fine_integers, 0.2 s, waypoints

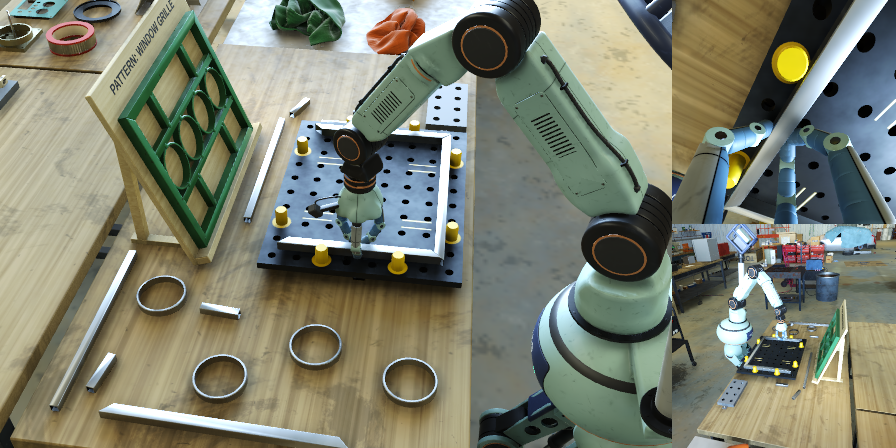R 412 -161 58, -1 3 -100, 1 -100 -3, 11, tips 0 -21 146, 6 8 142, -6 8 142. Base. Camera 285 937 1098, 12 -74 -67, -99 -15 -1
41219,-16067,5809,-31109,-93,90,1131,0,-2143,14579,578,789,14193,-568,792,14195,0,0,0

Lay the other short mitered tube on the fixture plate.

40803,-15761,5762,-31109,-96,74,1945,0,1648,11803,-276,-1819,12740,192,-1818,12834,0,1,0
